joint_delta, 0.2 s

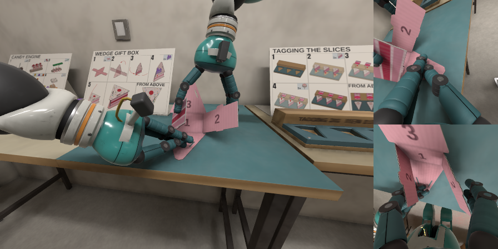R joints 118 67 -92 109 -71 68 -20, 463 -121 79, -6 18 -98, -12 -98 -17, 113, tips 0 -64 148, 12 66 149, -12 66 148. L joints 68 55 -65 127 -135 32 -108, 405 -53 13, 23 -82 -52, -86 9 -51, 0, tips 0 -25 141, 12 -26 158, -12 -24 157. Torso joints 411. Base. Head -12 22. Camera 190 -19 158, 91 -19 -37, -21 -98 0

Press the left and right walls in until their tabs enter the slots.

R511488496499498510535495t500503500i500497500m500497500 L503498495495509502499500t500493495i500505500m500508499 B500500500 E500500
